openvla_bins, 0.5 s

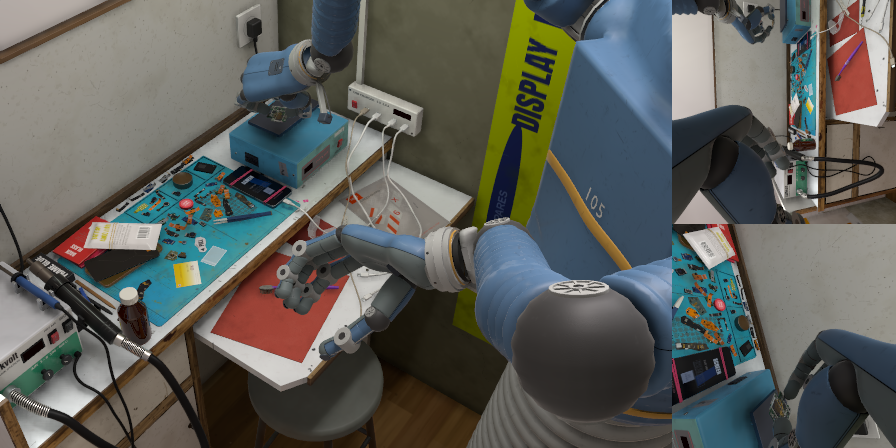R -129 -255 1755, 8 24 97, -98 -13 12, 18, tips 30 44 176, 31 105 179, 11 72 101, -19 69 90. L -28 148 1180, -72 68 14, 45 61 -65, 72, tips 27 -26 198, 37 -124 200, 7 -123 200, -22 -125 194. Camera 1240, 3 -74 -67

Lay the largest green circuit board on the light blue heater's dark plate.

135 104 189 126 159 156 5 128 128 128 128 128 128 128 128 128 128 128 128 128 128 128 128 128 128 119 128 128 128 128 128 128 128 128 128 128 128 128
